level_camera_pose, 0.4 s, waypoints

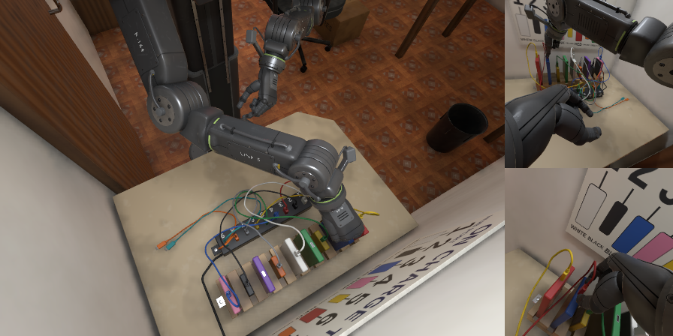R 201 574 136, 19 98 9, 53 -3 -85, 10, tips 13 23 104, 13 56 105, 6 36 58, -8 34 52, -18 33 47. L -17 555 422, -71 66 -25, -41 -10 90, 11, tips 13 -23 104, 13 -56 106, 5 -37 62, -8 -34 55, -18 -33 50. Base. Camera 759, 1 90 43, 100 -1 0
R550643284519598509553497415010t500500500i500500500m500500500r500500500l500500500 L496639356429566475459490590011t500500500i500500500m500500500r500500500l500500500 B500500500

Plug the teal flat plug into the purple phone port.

R548639283520598509553497415011t499499501m499501503r500500504l500499503 L496639356429566475459490590012t500501500i500499500
